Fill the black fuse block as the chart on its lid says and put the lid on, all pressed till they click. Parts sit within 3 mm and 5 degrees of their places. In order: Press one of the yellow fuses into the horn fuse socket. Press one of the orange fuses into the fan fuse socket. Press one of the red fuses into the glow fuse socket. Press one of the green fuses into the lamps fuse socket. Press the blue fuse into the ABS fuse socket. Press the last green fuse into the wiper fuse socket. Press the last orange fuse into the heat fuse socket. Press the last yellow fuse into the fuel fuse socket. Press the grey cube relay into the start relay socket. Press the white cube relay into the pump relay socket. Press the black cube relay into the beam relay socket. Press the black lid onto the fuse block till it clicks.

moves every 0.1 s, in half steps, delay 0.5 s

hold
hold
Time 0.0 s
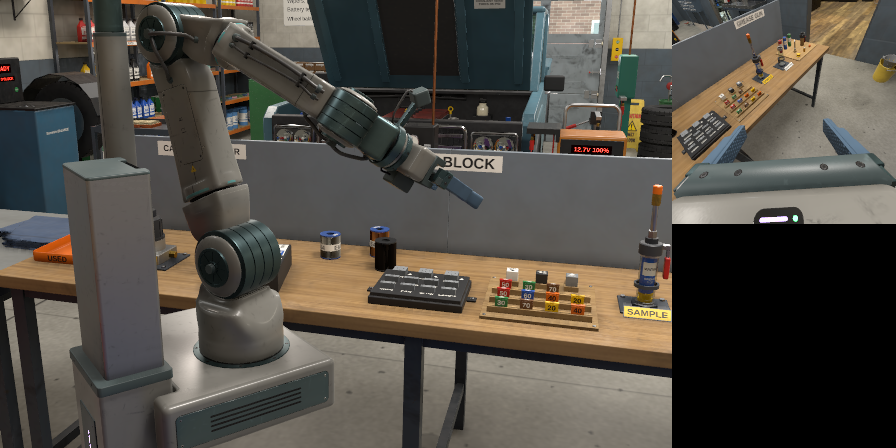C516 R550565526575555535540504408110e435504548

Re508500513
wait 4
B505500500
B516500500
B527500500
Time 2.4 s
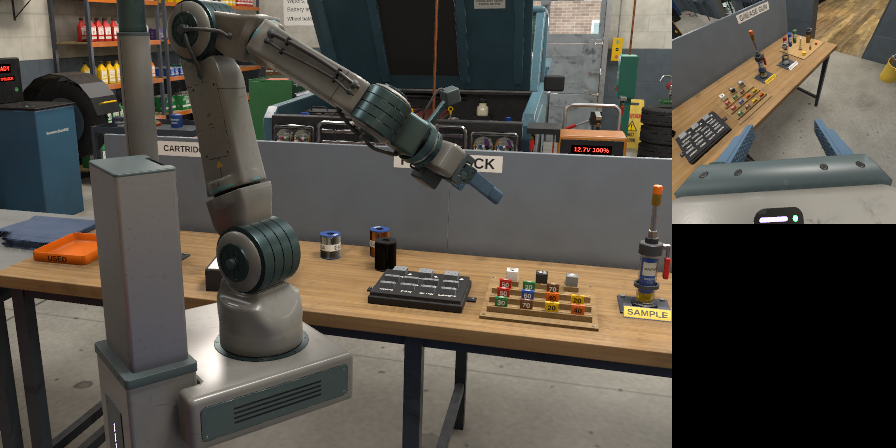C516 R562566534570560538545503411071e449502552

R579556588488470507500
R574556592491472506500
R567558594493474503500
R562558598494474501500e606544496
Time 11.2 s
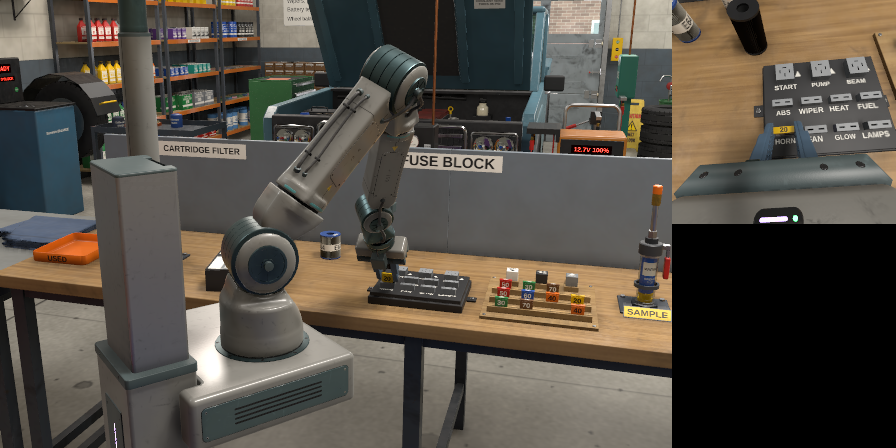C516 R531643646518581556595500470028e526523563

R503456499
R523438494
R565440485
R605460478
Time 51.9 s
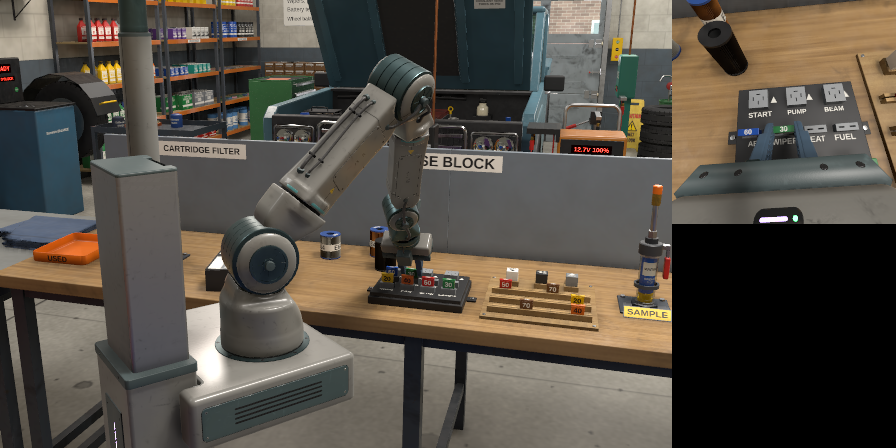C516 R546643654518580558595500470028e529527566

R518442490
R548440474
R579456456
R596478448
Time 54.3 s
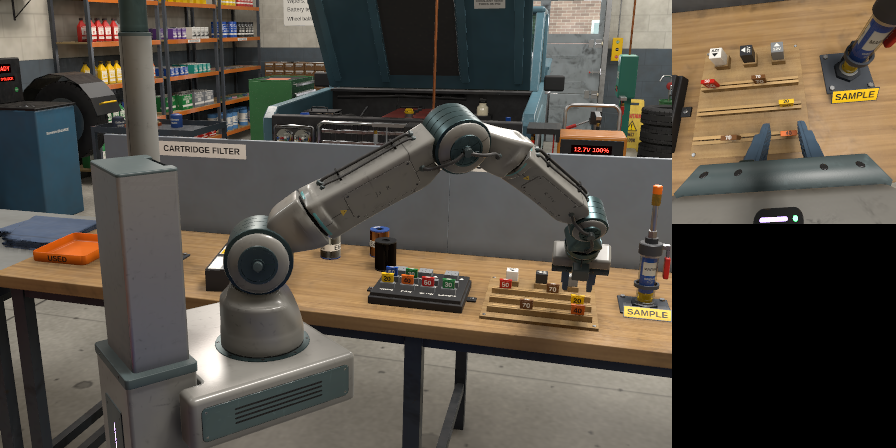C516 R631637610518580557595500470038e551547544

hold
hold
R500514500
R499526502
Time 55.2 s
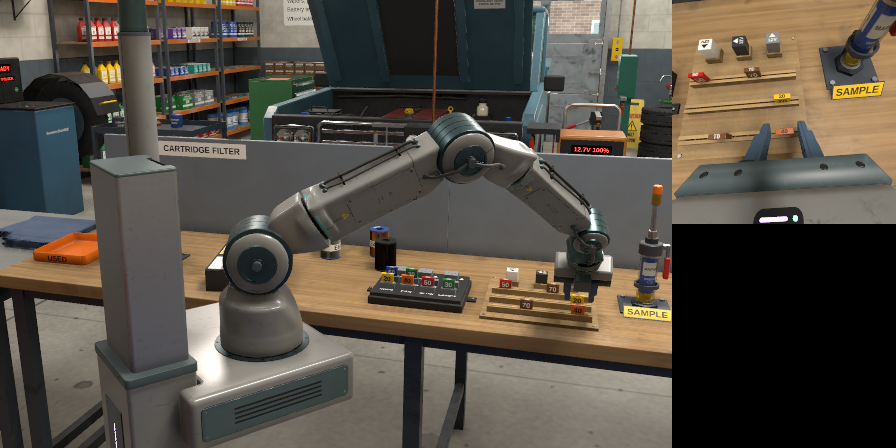C516 R632642609518580557595500470038e553550544

hold
hold
R500500500499500502462
hold
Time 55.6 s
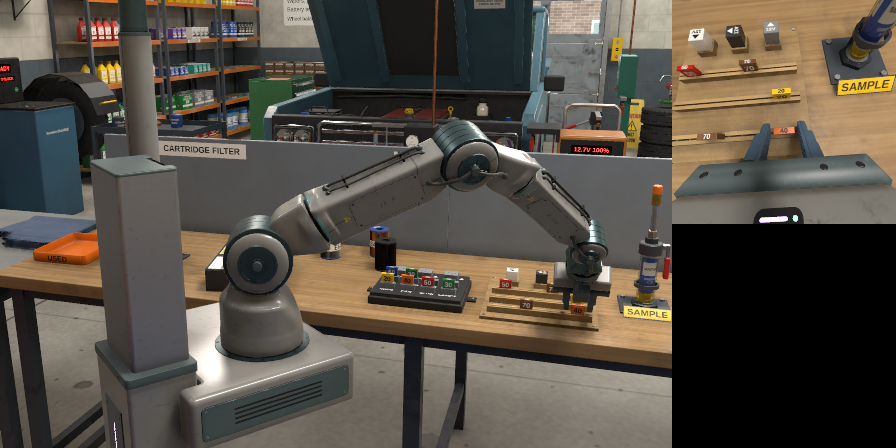C516 R632647610518580557595500470038e554553544

hold
R500500500
R500484500
R500458500
R488432507
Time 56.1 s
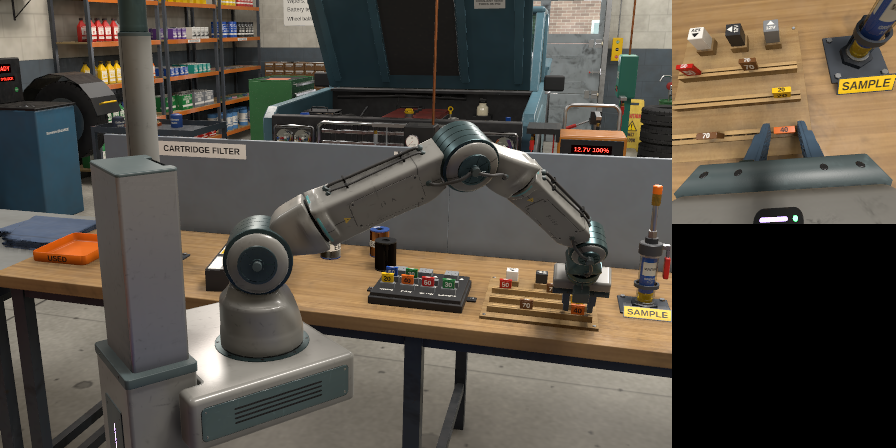C516 R632648609518580557595500470029e554554544

R466418518e463436497
R438428536e455426499
R413456548e452430507
R400482557e454442515
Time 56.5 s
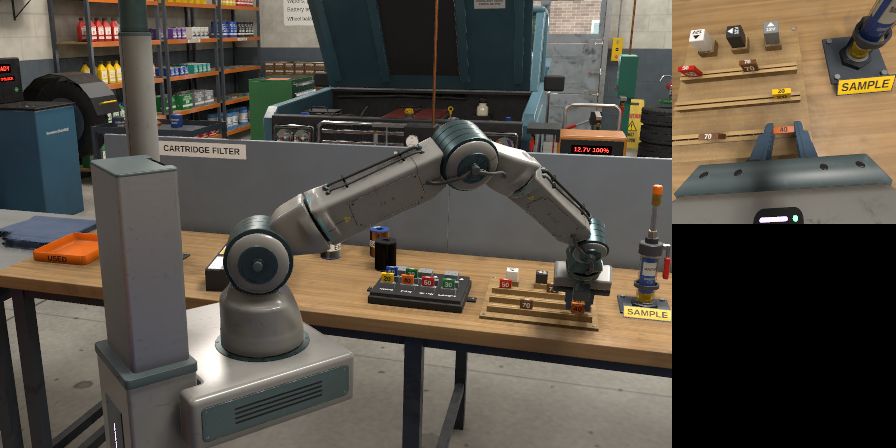C516 R632646610518580557595500470028e554553544

R394496559e457452517
R394498559e459458519
R394498559e462462521
R395500558501500498500e463466524
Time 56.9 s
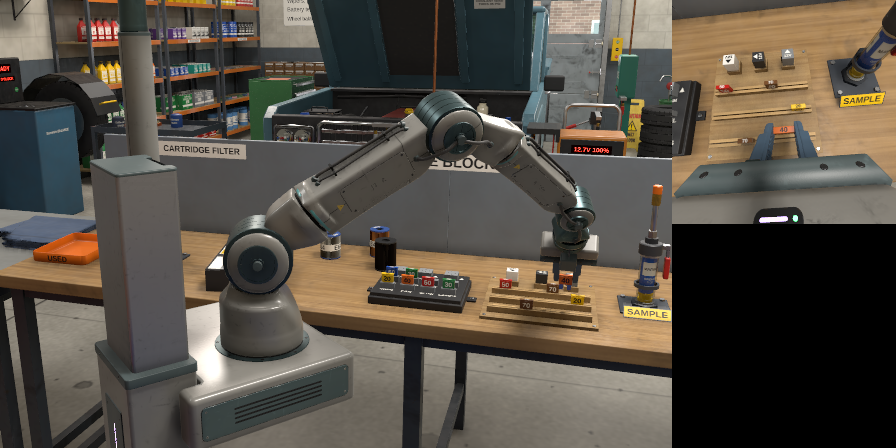C516 R623631615518580557595500470028e547541544

R394500559
R395500558
R397498559
R398504557
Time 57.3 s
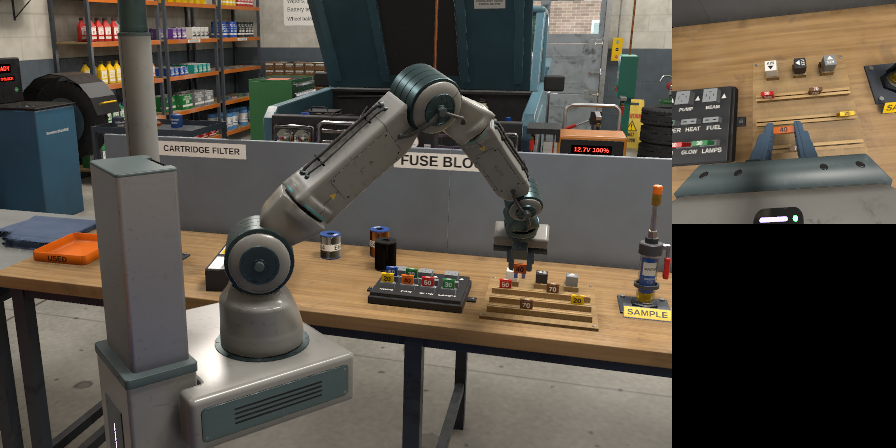C516 R604630626518580557595500470028e538530548

R400510557
R419520547
R447534530
R474536514
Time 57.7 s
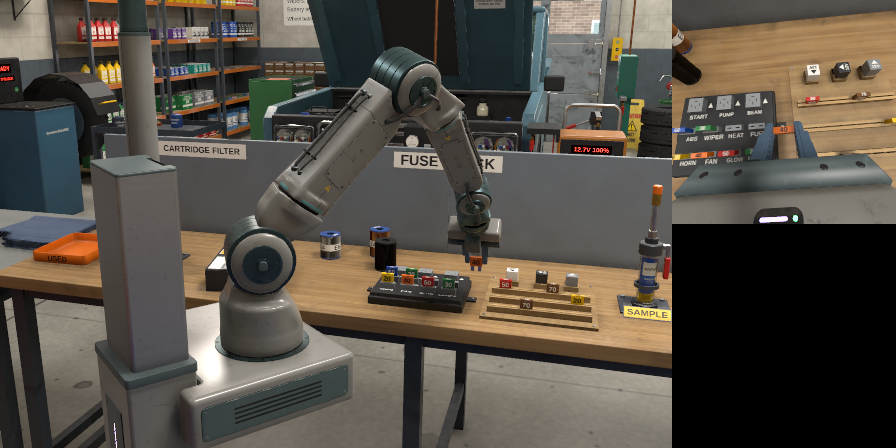C516 R579630639519580557595500470028e530523553

R492526504
R500512500
R500504500
hold
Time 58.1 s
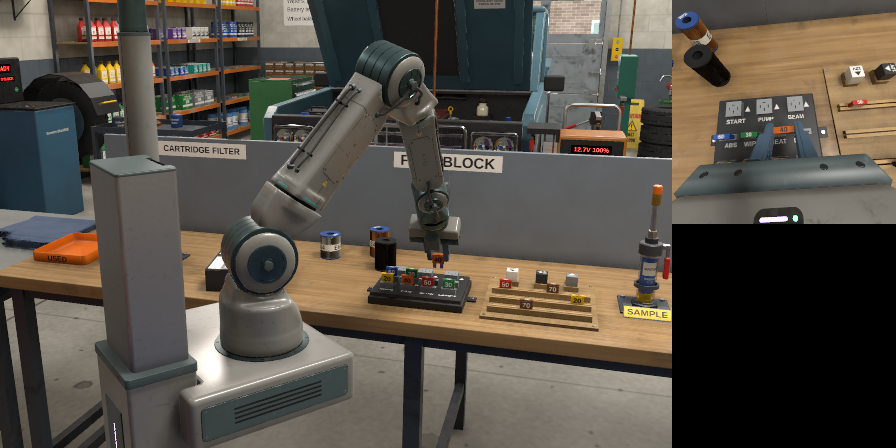C516 R560633650519580557595499470028e524521561

hold
hold
hold
R498500499
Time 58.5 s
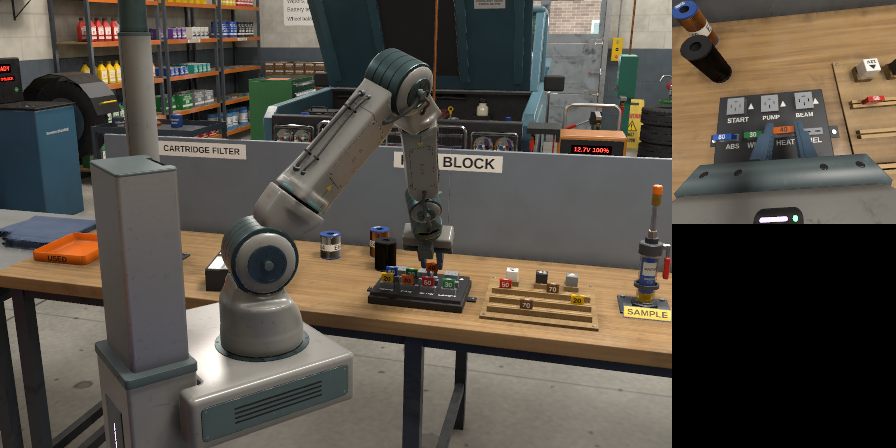C516 R558637651518580557595500470028e528524562

R497502498500498500500
R498504496
R501506498
R500508500
R502510501
R500516500
R500522500
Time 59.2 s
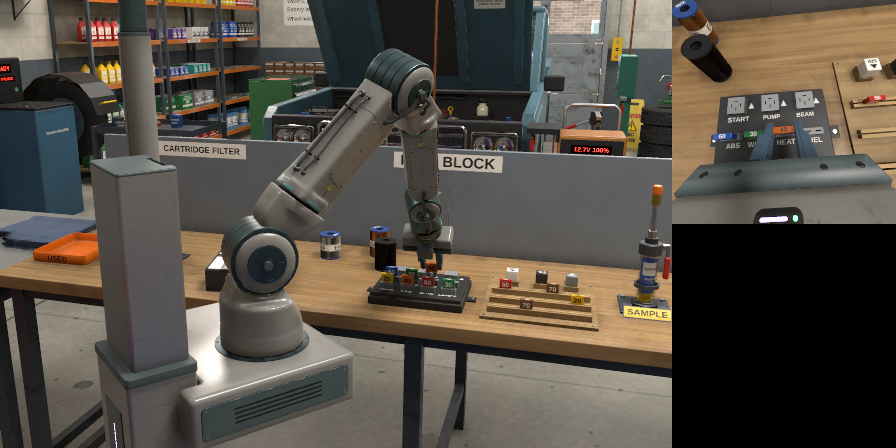C516 R557638651518580557595500470028e529525562

R500528500
R500528500
R500524500
R498520499
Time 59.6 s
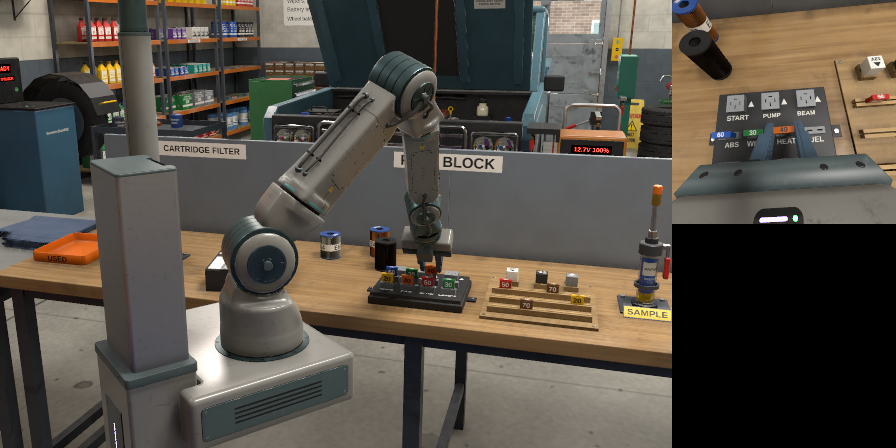C516 R557639651518580557596500471028e530526562

hold
hold
R498508499
R498498499
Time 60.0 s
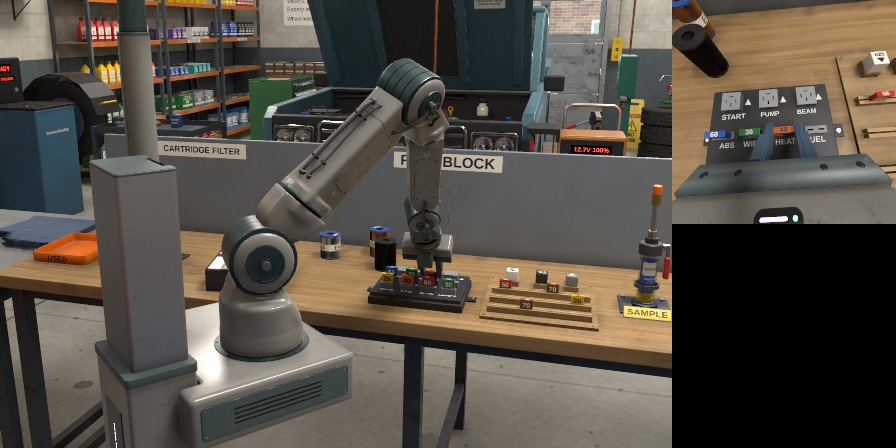C516 R558642651518579558595499470028e534529561

R498496499
hold
hold
R498496499502500501510
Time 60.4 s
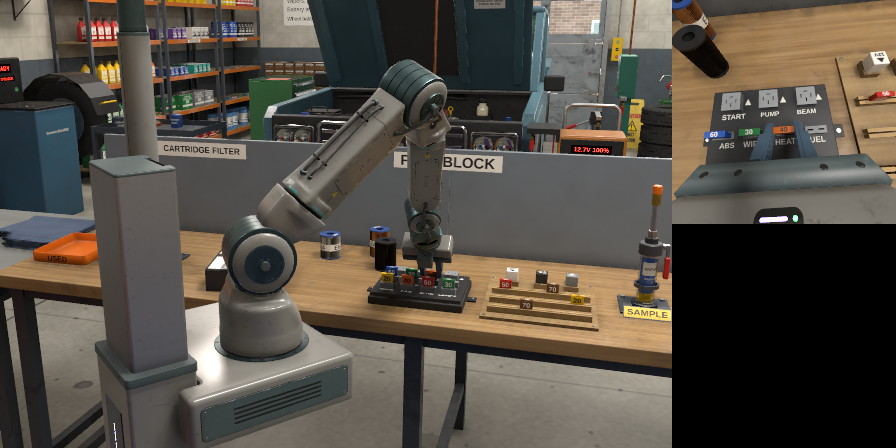C516 R558642651519579559595500470028e534530561

hold
hold
hold
R500486500
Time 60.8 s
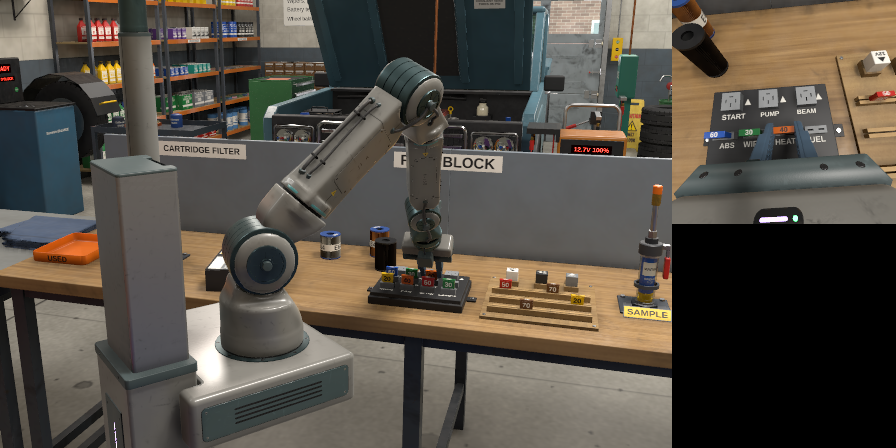C516 R558642651518580557595500470028e533528562

R500460500
R519442493
R551440484
R584456471
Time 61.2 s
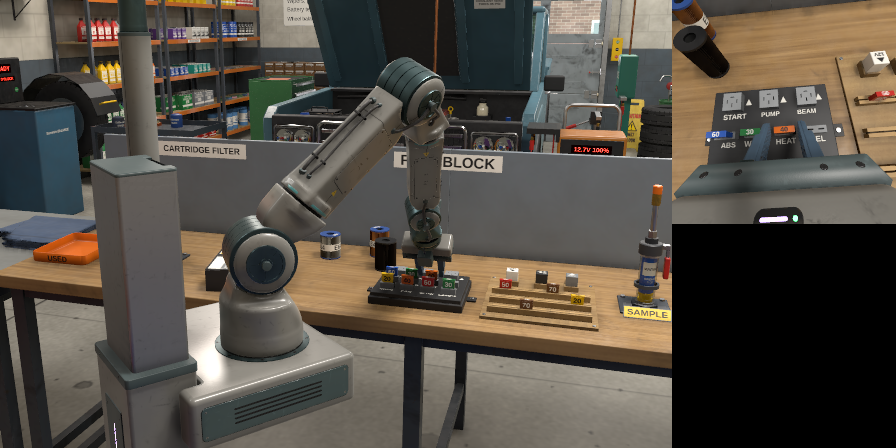C516 R557642650518580558595500470038e533528561

R602478464
R609494462
R612502461e541530481
R612502461e544534481
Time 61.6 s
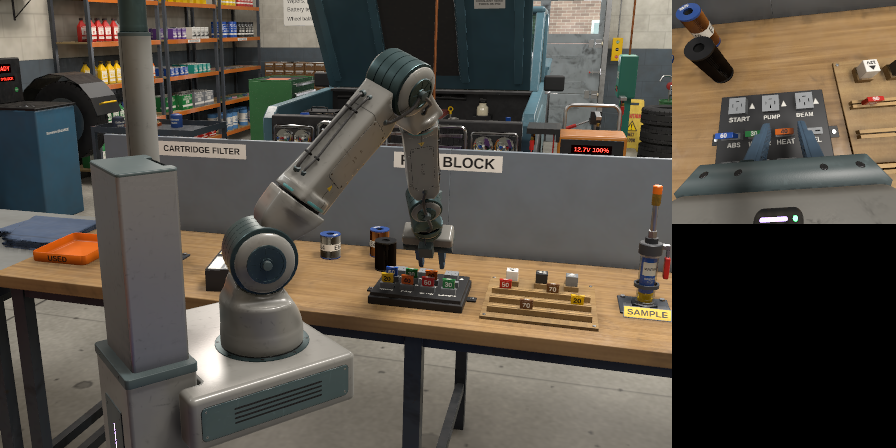C516 R558635650518579558596500470038e528523561

R609500462e543536485
R609500462e541540489
R611502463
R612504461
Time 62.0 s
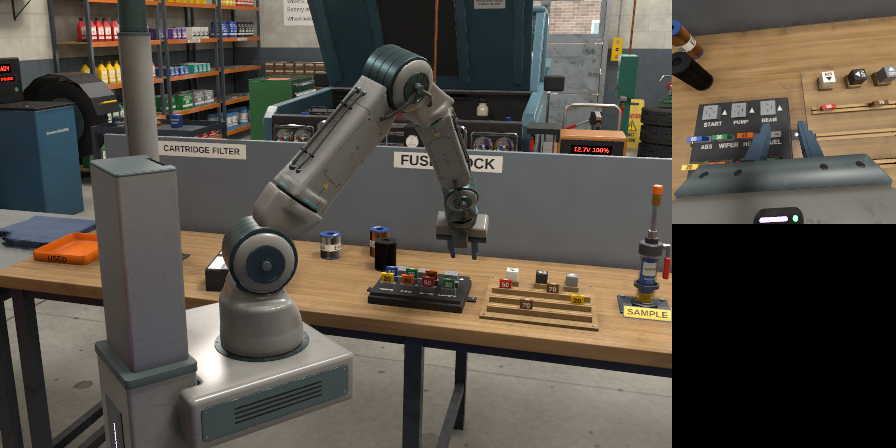C516 R578629644517580558596500471038e528523558

R610508464
R605516464
R600528465
R580538473501502498500
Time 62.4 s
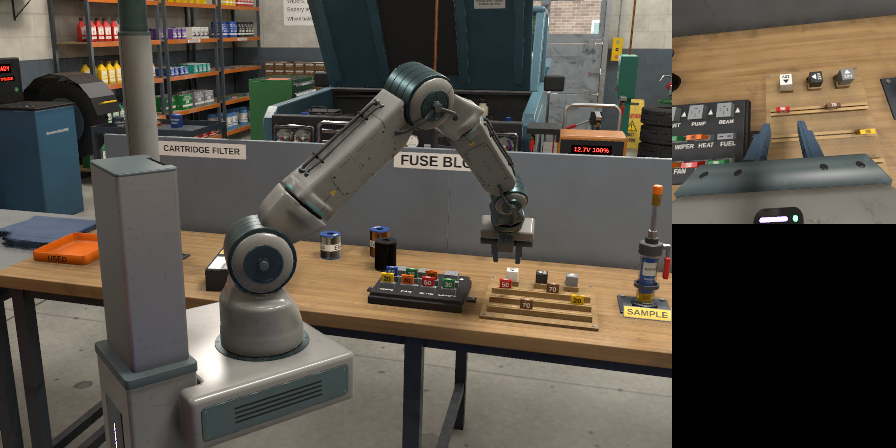C516 R598629637517580558596500471038e537531555

R549544484
R522538493
R507524497
R503512499
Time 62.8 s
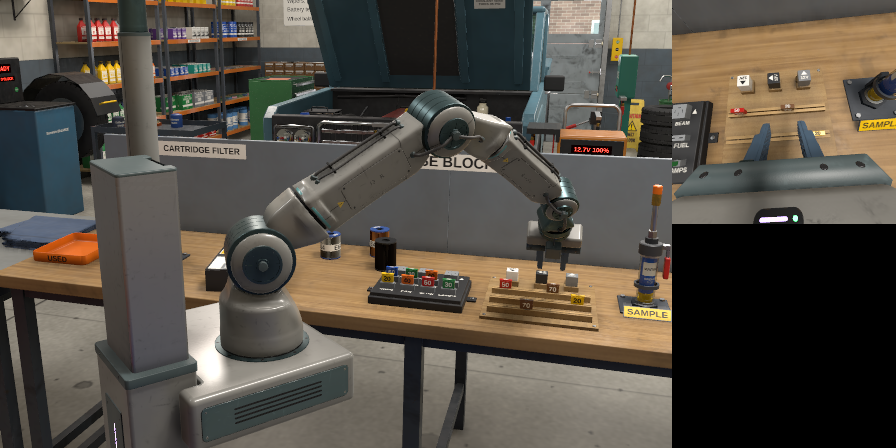C516 R624631628517579558596501471038e547543555

hold
hold
hold
hold
